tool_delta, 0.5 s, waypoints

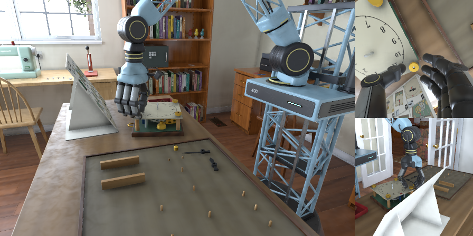R -146 290 789, -1 100 0, -41 0 -91, 37, tips 0 -31 176, 30 28 178, 0 29 178, -30 28 178. Base. Camera 396, 1 38 93, 100 -2 0

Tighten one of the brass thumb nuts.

R499500500499500386500t500500500i500500500m500500500r500500500 B500500500
